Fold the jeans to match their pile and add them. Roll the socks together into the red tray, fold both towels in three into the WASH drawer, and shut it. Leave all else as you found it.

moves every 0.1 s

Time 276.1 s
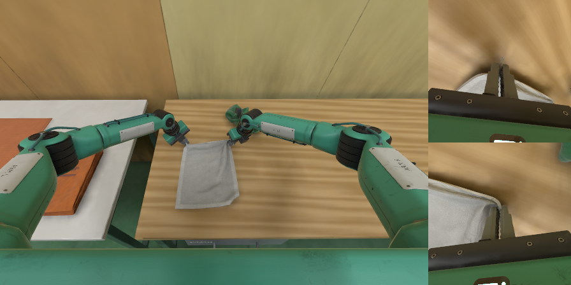C552 R521687394468594516584520550004e595598321 L467687393532593517575464555005e399599315 E500552

hold
L497500500
hold
R503499500 L497499499
R503493500501502500500 L498494497501499501500
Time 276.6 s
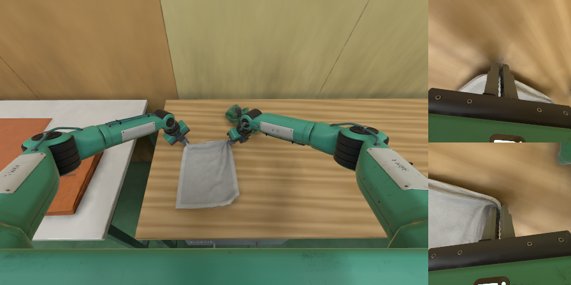C552 R521688395468594516584520550004e595598322 L467688395532593517575464555005e400599315 E500552

R502486498501503500500 L498486495501497501500
R502479495501504500500 L498479491500495500500
R502476491501505500500 L498476486500493499500e484486499
R502476487502505500500 L498477481500491499500e481486496
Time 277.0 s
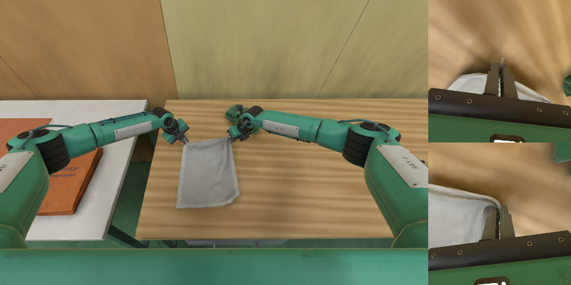C552 R521681393468593518586520546004e600594322 L468680391531593520571463560005e393595314 E500552

R501479484502505500500 L499479478500490499500
R502483479503505500500 L499484476500490498500
R502486476503505501500 L499486475500490498500
R502489473503504501500 L498490474500490498500
